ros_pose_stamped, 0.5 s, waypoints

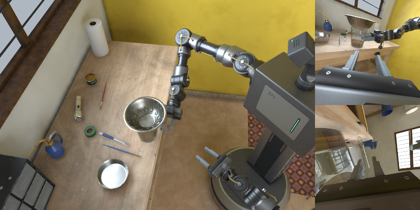R 508 -317 980, 79 58 -21, -59 81 0, 28. L 447 -104 987, 17 -98 -6, -99 -17 0, 50. Camera 875 263 2104, -30 -52 -80, -83 56 -6
right_pose: {position: {x: 0.5077, y: -0.3171, z: 0.9798}, orientation: {x: -0.241, y: 0.739, z: 0.198, w: 0.597}}
right_gripper: {position: 0.0285}
left_pose: {position: {x: 0.4467, y: -0.1040, z: 0.9875}, orientation: {x: 0.557, y: -0.468, z: 0.525, w: 0.442}}
left_gripper: {position: 0.0498}

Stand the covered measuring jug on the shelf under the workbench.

right_pose: {position: {x: 0.5142, y: -0.3125, z: 0.9781}, orientation: {x: -0.241, y: 0.740, z: 0.197, w: 0.597}}
left_pose: {position: {x: 0.4466, y: -0.1041, z: 0.9875}, orientation: {x: 0.557, y: -0.468, z: 0.525, w: 0.443}}
